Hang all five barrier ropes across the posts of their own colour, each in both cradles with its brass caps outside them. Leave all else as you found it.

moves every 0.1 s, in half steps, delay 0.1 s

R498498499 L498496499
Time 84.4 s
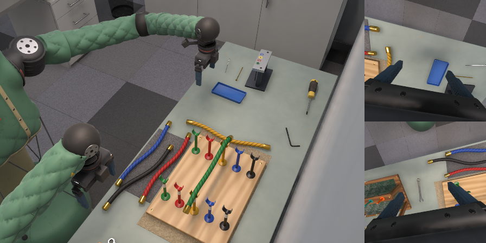C549 R438721382500600500548500588110e348719311 L519743526500600500548500588110e447739616

Le505496495
Le504480499
Le502474501
Le499474504
Le499472504
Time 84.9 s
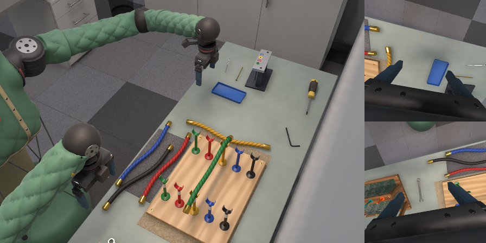C549 R438721382500600500548500588110e348720311 L519743526500600500548500588110e446735617

Le499472504
R496498499 Le501476502
Le502478499
Le502476499
Le502476499
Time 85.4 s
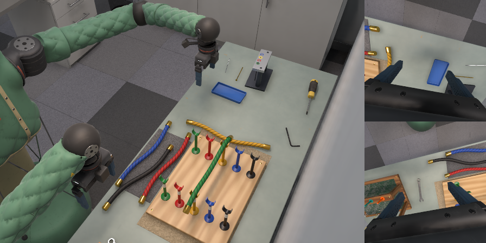C549 R438721381500600500548500588110e348719311 L519743526500600500548500588110e444727620

Le504476499
Re505504505 Le503476497
Le503478495
Le503478495
Le503476495
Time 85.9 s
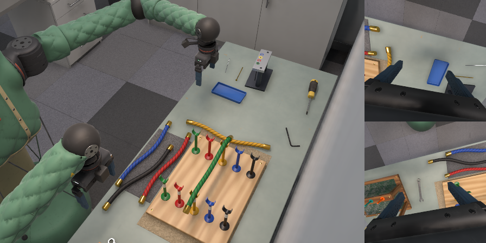C549 R438721381500600500548500588110e348719311 L519743526500600500548500588110e443720622

Le503478495
Le504476493
Le504476493
Le501474496
Le501476496
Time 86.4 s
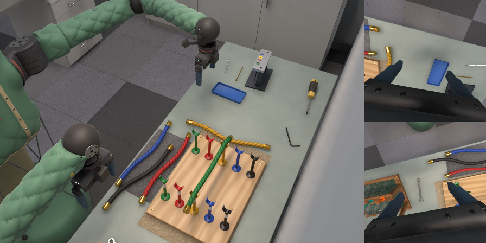C549 R438721381500600500548500588110e348719311 L519743526500600500548500588110e442713623

Le502474493
Le506478490
Le502476493
Le504474491
Le505472488
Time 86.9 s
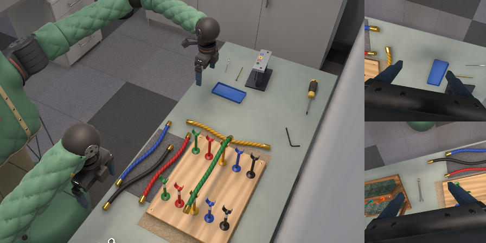C549 R438721381500600500548500588110e348719311 L519743526500600500548500588110e440706624

Le505474488
hold
hold
hold
R493492498e500496500 L491496490500496500460
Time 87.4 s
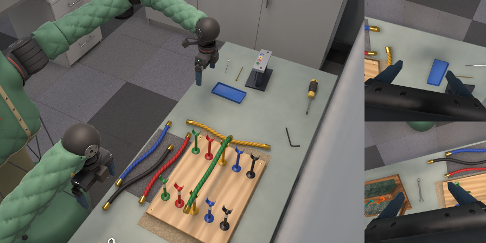C549 R438721381500600500548500588110e348719311 L519743526500600500548500588110e439702624

R486486493e491482496 L485496475500490500460
R474476488e477464490 L475494453500482500460e522486472
R464466482e463448485 L466494432500474500460e527474462
R455456477e450430482 L457494416499468498460
R450454474e442428482 L453498407499464498500
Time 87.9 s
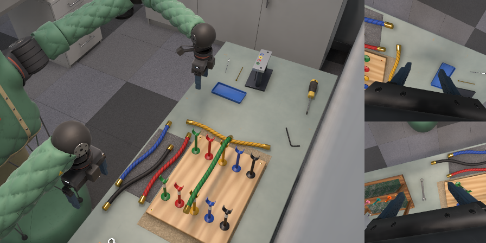C549 R432716379500600500548500588110e341711308 L513742514500600500534500594058e442699620

R453454477e445432487 L450498402500462500500
R460462481e454446491 L451496401500460500500
R474474486e468460496 L451498401500460500500
R483482490e485478500 L451496401498462501500
Re498494501 L451496401498462501500
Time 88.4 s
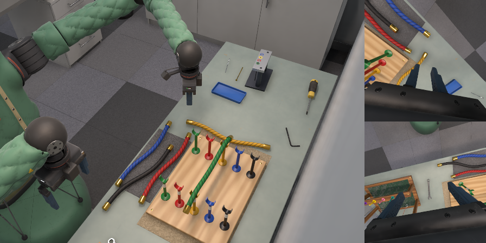C549 R423707374500600500548500588110e326693305 L501743488500600501498499600029e451691606

R496494499 L450494397500460500500
L451496399500460500500
L450496402498460501500
R496496501 L449496400498460501500e529474406
L449496400500462500500e526470402
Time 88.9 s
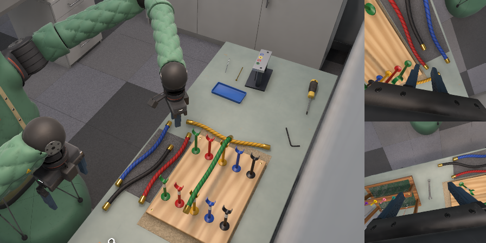C549 R422707373500600500548500588110e325692304 L488742461500600500462500592029e459685586

L451494401500462500500e524474401
L451496399498460499500e521476397
L452500403498460499500e517480398
L453504409500462500500e514486401
L462522425500466500500e513496414
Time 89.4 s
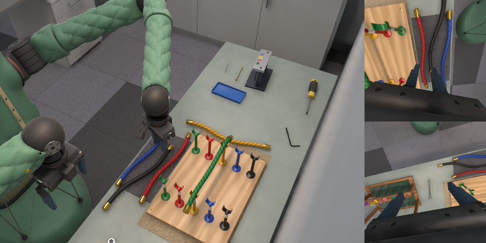C549 R422707373500600500548500588110e325692304 L476743434500600500431500573029e464676562

L470542442498468501500e512508429
L484558469498474501500
L493564487498480501500
L498552499500486500500
L498536501499492498500
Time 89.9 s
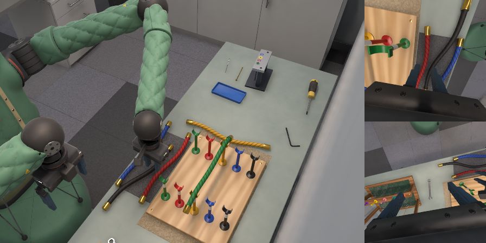C549 R422707373500600500548500588110e325692304 L471756423500600500416500554029e466677548

L499514502
hold
hold
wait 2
L498498501
R499496502 L498496501
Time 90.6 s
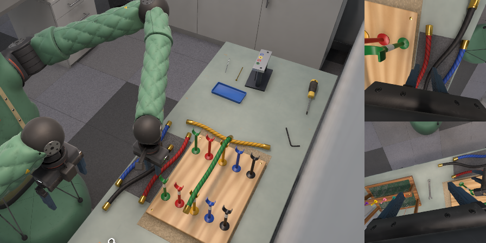C549 R422707373500600500548500588110e325692304 L471760423501600500415500552029e467679547

R497494505 L497494503
hold
R499496502
hold
hold
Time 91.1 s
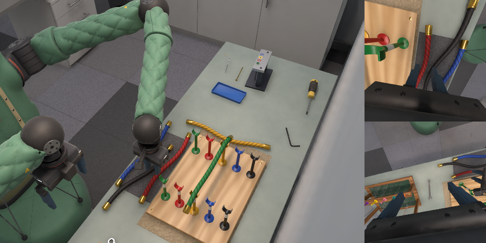C549 R422706373500600500548500588110e325692305 L471759423501600500415500552029e467679547

L499506502
L499518502
L497534505501502502500e509524487
L497546505e509524487
L497550503
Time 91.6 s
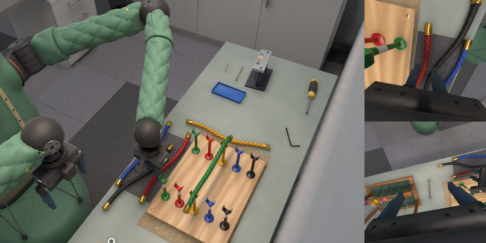C549 R422706373500600500548500588110e325692305 L470765423500600500415499553029e468681547

L497546503498502501500
L499534502
L501518502500500500500
L498506501
hold
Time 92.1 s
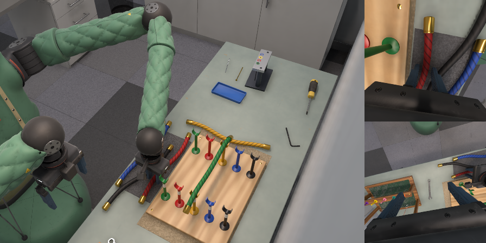C549 R422706373500600500548500588110e325692305 L470775423499600500415499553029e469686546

hold
L499498502500500500470
hold
hold
hold
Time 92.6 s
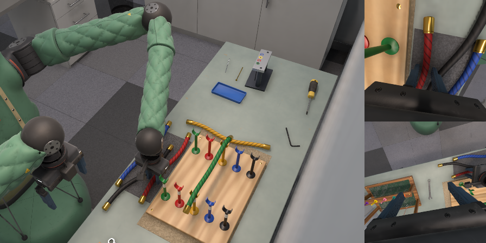C549 R422706373500600500548500588110e325692305 L470775423499600500415499553020e469686546

hold
hold
L499496502
L501486504501500498500
L502472506503500497500
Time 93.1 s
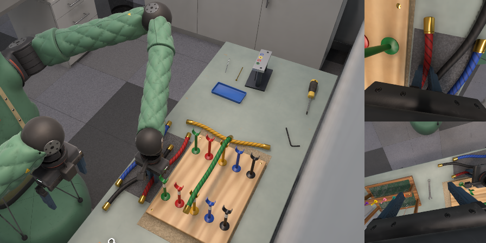C549 R422706373500600500548500588110e325692305 L470775424499600500415499553013e469686546

L505446511509500494500e492470486
L509424518514500490500e487454483
L515404525519500487500e482442478
L519400532525500485500e479440476
L525402541527500485500e476440479
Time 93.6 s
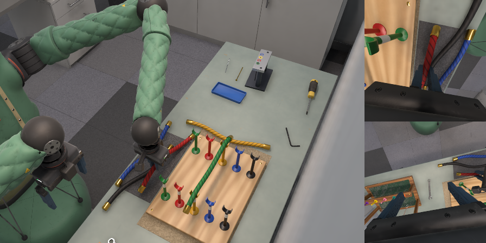C549 R422706373500600500548500588110e325692304 L473757428508599512415500553013e466675545

L532410550528500482500
L539424562525500485500
L541438570520500489500
L541446564514500492500e488480524
L537446548509500494500
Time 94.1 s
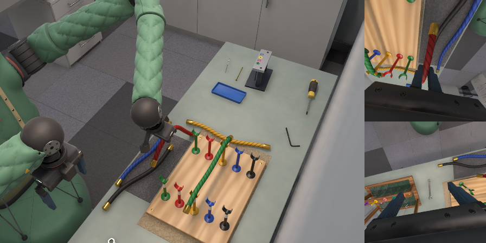C549 R422706373500600500548500588110e325692305 L483737443520592533415499553013e459661548

L528436522505498495500
L521426501
L518414483e489474468
L523404476502498499500e489470457
L527398468e488472447
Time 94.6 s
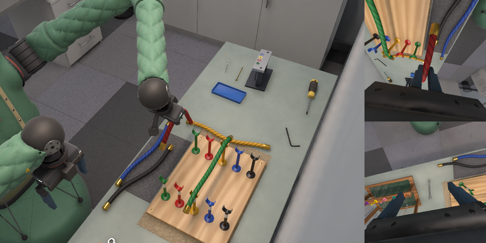C549 R422706373500600500548500588110e325692305 L490718445522591536415500552013e455654550

L532402463500498500500e491478440
L535418460500496500500e493486434
L537438459e498494430
L535466460499498498500e503504431
L533484460499498498500
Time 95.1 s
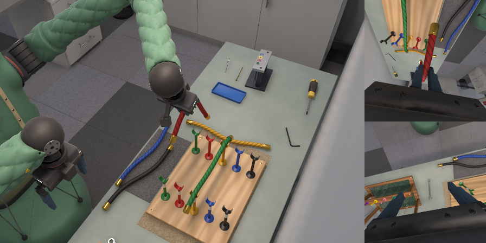C549 R422706373500600500548500588110e325692305 L499697434520591537413499550013e452647538

L529494468499498498500
L524496475499498498500
L520498482
L515498486500498500500
L508496492
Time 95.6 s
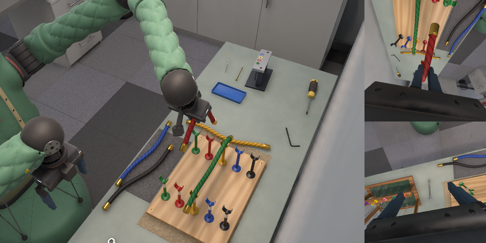C549 R422706373500600500548500588110e325692305 L507697426520591537412499548013e453649526

L505498495
L502498499
hold
hold
hold
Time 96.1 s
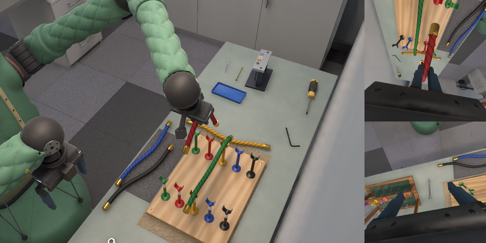C549 R422706373500600500548500588110e325692305 L508697424519591537412499548013e453650524

hold
L499496504
L500496506
hold
hold
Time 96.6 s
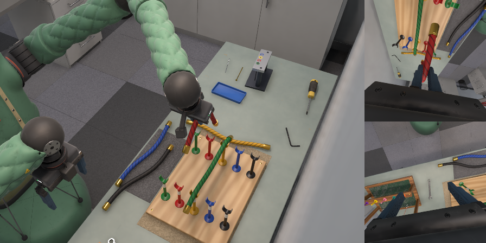C549 R422706373500600500548500588110e325692305 L508697425519591537412499548013e453650524

hold
hold
hold
hold
hold
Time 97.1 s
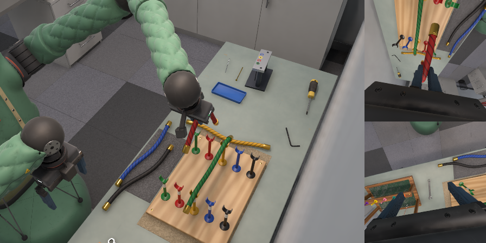C549 R422706373500600500548500588110e325692305 L508697425519591537412499548013e453650524

hold
hold
hold
hold
hold
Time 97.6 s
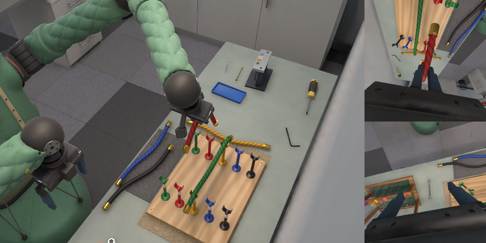C549 R422706373500600500548500588110e325692305 L508697425519591537412499548013e453650524

hold
hold
hold
hold
hold
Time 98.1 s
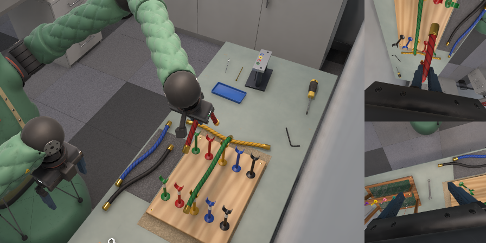C549 R422706373500600500548500588110e325692305 L508697425519591537412499548013e453650524

hold
hold
hold
L499504502498500501500
L499512502493500504500
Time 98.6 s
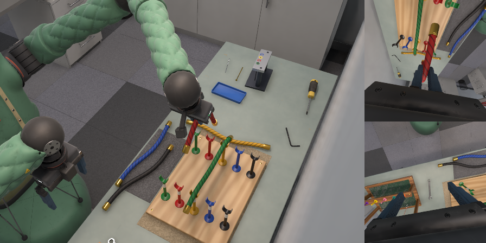C549 R422706373500600500548500588110e325692305 L508697425519591537412499548013e453650524

L499526504487500507500e516524506
L499542504486500508500
L499558504487500505500
L496572501487500505500
L492576492489500507500e525548500
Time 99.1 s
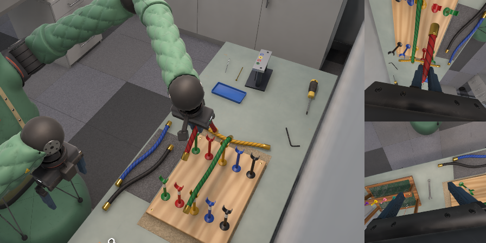C549 R422706373500600500548500588110e325692305 L508708425514595527412500548013e456655530

L487576483489500507500e524548490
L479574468486500508500e525550483
L475566459480500509500e523552486
L474562455478500512500e523554486
L472560456476500512500e523554486
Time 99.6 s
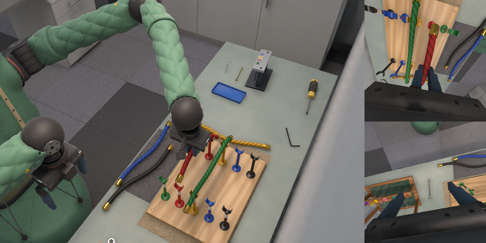C549 R422706373500600500548500588110e325692305 L504728417507599514412500548013e462665531

L475558459478500512500
L479554468482500509500
L486546477486500508500
L490538486489500505500
L493524496493500504500
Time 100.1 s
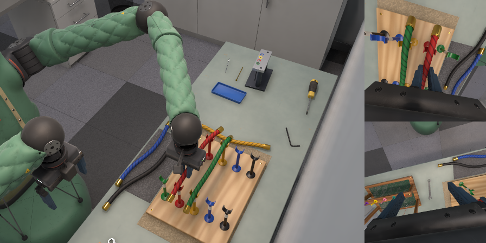C549 R422706373500600500548500588110e325692305 L499743407498600498412499548013e466676531

L496512499
L498504501
hold
hold
hold
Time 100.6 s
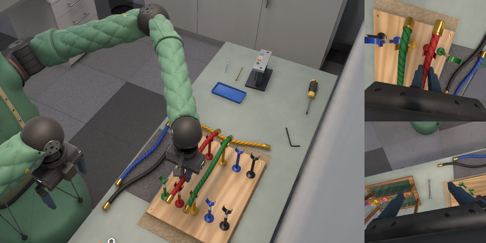C549 R422706373500600500548500588110e325692305 L498747407497600496412499548013e468679532

hold
hold
hold
hold
hold
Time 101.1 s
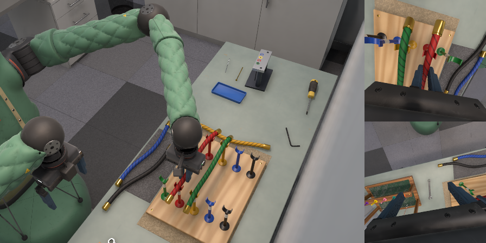C549 R422706373500600500548500588110e325692305 L498747407497600496412499548013e468679532

hold
L499496502500500500515
hold
L499498502
hold
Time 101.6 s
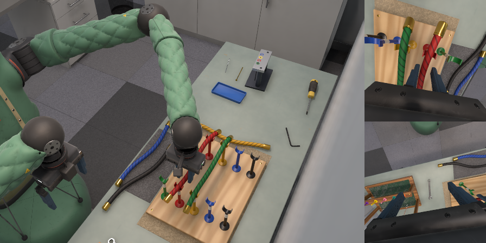C549 R422706373500600500548500588110e325692305 L498747407497600496412499548028e468679532

hold
L499490502
L499478502
L499458502498502501500e496490486
L499438504500504500500
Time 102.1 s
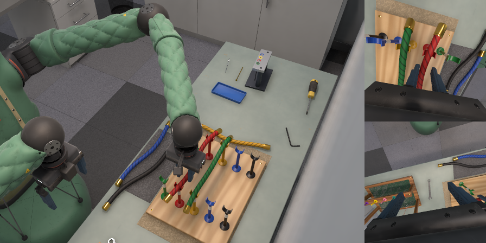C549 R422706373500600500548500588110e325692305 L498744407497600496412499548028e467679532

L502432506500508500500
L504442507500516500500
L509460510500526500500
L511478512499532498500
L511492512499536498500e505514488
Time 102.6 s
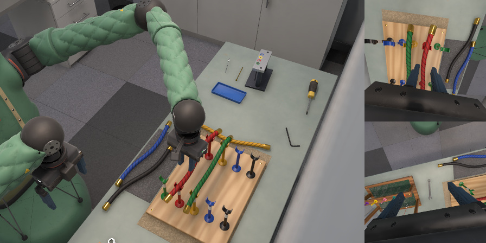C549 R422706373500600500548500588110e325692305 L499731408496600496420499561028e466674533

L512496513500540500500e505516488
L512498513500538500500e507518488
L512498515502538499500
L512498513501538498500
L510498514499538498500
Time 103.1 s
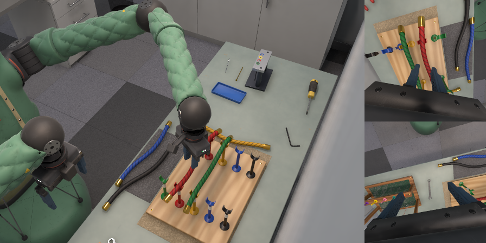C549 R422706373500600500548500588110e325692304 L503730411496600498447499585028e467676534

L510498514500540500500
L512498513500538500500
L512498513499538498500e505514486
L512496513499538498500e503512489
L512496513500538500500e505516488
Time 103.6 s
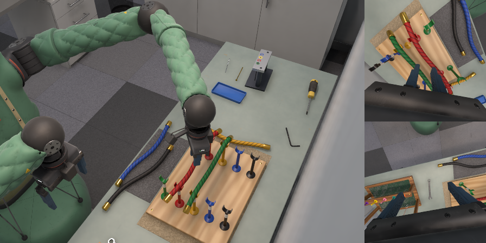C549 R422706373500600500548500588110e325692304 L506731414496600499481500598028e468679535

L512498513500538500500e507518486
R499498502 L512498513499538498500
L512498513499538498500
L512496513500540500500
L512496513500540500500
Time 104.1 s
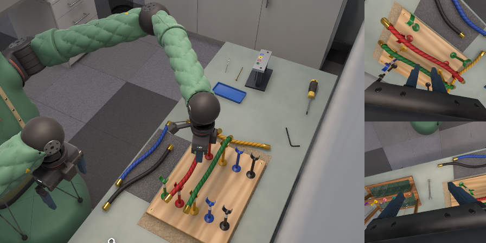C549 R422706373500600500548500588110e325692305 L510731417497600500517500599028e468681537

L510498514499538498500e505514488
L509500512499538498500e504512491
L511498512500538500500e503514489
L512496513500540500500e505516488
L512498513499538498500e506518490
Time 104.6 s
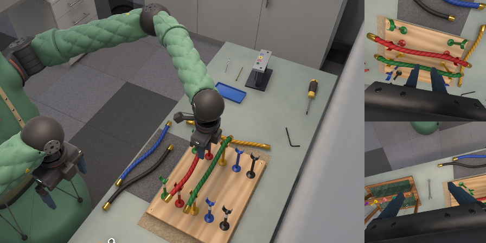C549 R422706373500600500548500588110e325692304 L513731420497600501551500586028e469683538

L512498513499538498500e504516493
L512498513500538500500e504516491
L512494513500540500500e504514491
L512496513499540498500e504516493
L512498513498538499500e506516490
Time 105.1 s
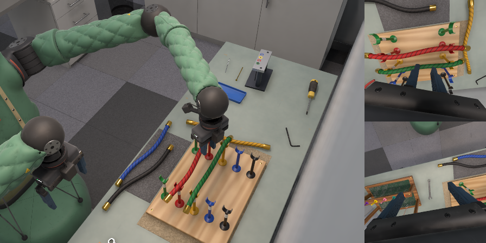C549 R422706373500600500548500588110e325692304 L517731424499600502578500562028e469685540

L511498512498538501500
L511496512500538500500
L509498512500538500500
L509498512499538498500
L512498513499540498500e504512491
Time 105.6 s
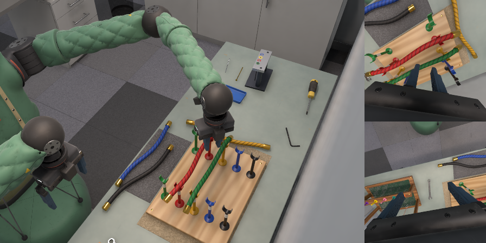C549 R422706373500600500548500588110e325692304 L520731427499600501595500530028e470687542

L512496513500538500500e503512489
L512496513498538501500e504512491
L512498513498538501500
L512498513500538500500
L511498512500538500500
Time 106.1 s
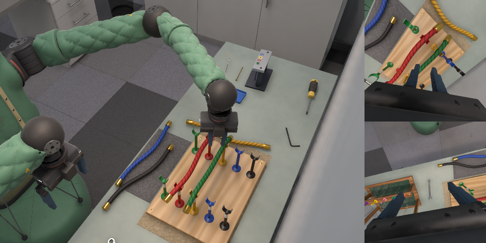C549 R422706373500600500548500588110e325692304 L524731430500600500600500494028e470689544

L511496512499538498500
L509496512499540498500e503510489
L509498512500536500500e501508489
L509498510498530501500
L506498509498524501500
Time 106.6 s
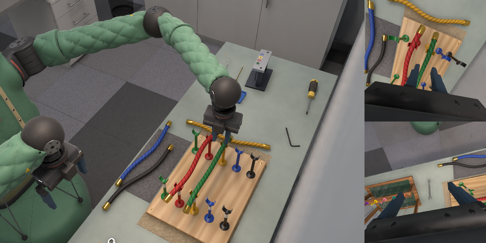C549 R422706373500600500548500588110e325692304 L527731433500600500592500461028e470690546

L503496505500516500500
L501496504500508500500
hold
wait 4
L498496499
hold
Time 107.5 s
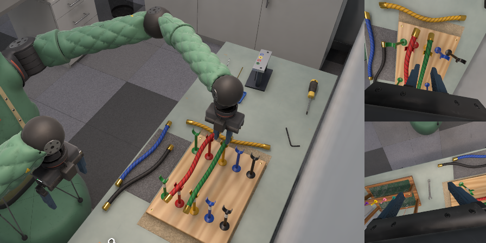C549 R422706373500600500548500588110e325692305 L528731434500600499587500451028e471691546

hold
L498500501
L496512501
L496530501502500499500
L498550501
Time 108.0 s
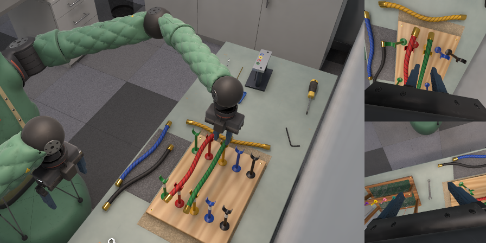C549 R422706373500600500548500588110e325692305 L528732433500600499587500451028e471692546

L498564499e507532488
L498556501
L498532501
L498510501
hold
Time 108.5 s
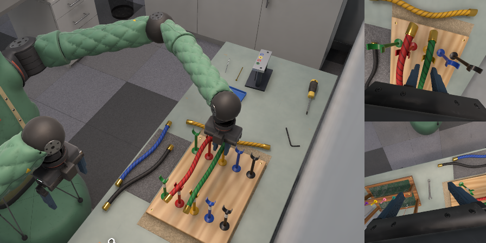C549 R422706373500600500548500588110e325692304 L528746433500600500587500451028e472697547

hold
L498498501500500500471
hold
hold
hold
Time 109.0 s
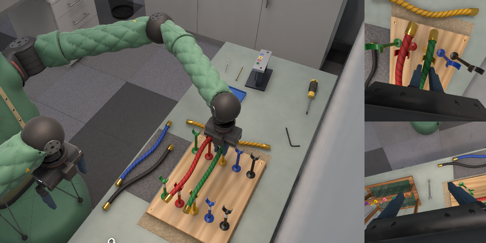C549 R422706373500600500548500588110e325692304 L528746433500600500587500451014e472698547

hold
hold
L496490499
L495480497
L491462488496500501500
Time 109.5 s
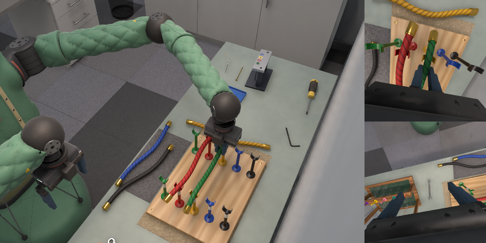C549 R422706373500600500548500588110e325692304 L528746433500600500587500451014e472698547

L483442475491500504500
L478424464484500508500e499488471
L474416455478500512500e499490471
L471416452473500515500e501494471
L471424454471500516500
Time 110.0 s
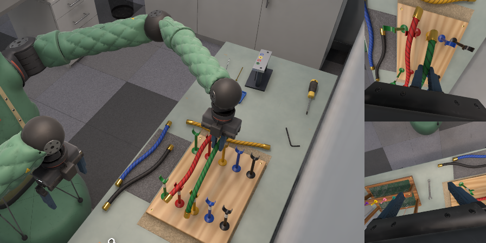C549 R422706373500600500548500588110e325692305 L523728424493599487587500451014e471694544

L473430461473500515500
L474424463475500515500
L476418473478500512500
L475408484484500508500e496482478
L472412497491500504500e494472483
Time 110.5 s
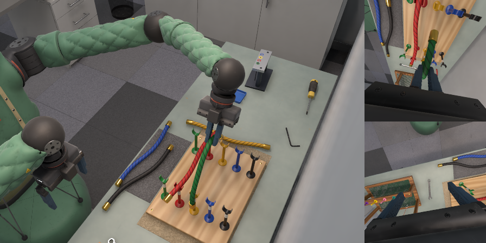C549 R422706373500600500548500588110e325692305 L517709414481592466587500451014e471693542

L470420506
L468444512
L465468517
L463484524
L458492530e500504525
